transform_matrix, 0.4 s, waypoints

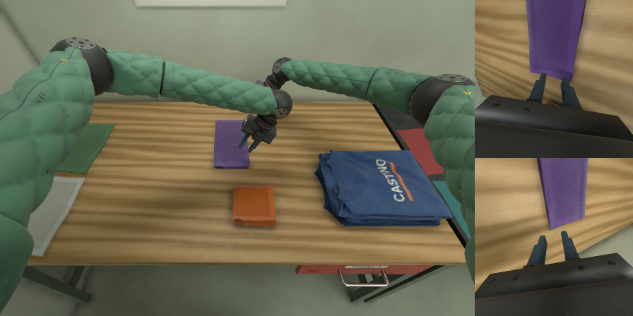R 972 -71 882, 0 51 -86, -13 85 51, 30. L 737 -34 887, 1 45 -90, -14 -89 -44, 30. Base. Head 0 48. Camera 147 -2 1498, 66 0 -75, 0 -100 0
right matrix: -0.992 -0.129 0.001 0.972 -0.110 0.850 0.515 -0.071 -0.067 0.510 -0.857 0.882; gripper: 0.030
left matrix: 0.990 -0.141 0.007 0.737 -0.129 -0.886 0.445 -0.034 -0.057 -0.442 -0.895 0.887; gripper: 0.030
base: 0.000 0.000 0.000
head: -0.002 0.839

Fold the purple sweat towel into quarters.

right matrix: -0.866 -0.500 -0.003 0.972 -0.454 0.785 0.422 -0.079 -0.209 0.367 -0.907 0.899; gripper: 0.036
left matrix: 0.861 -0.508 0.001 0.781 -0.493 -0.835 0.245 0.040 -0.123 -0.212 -0.970 0.908; gripper: 0.036
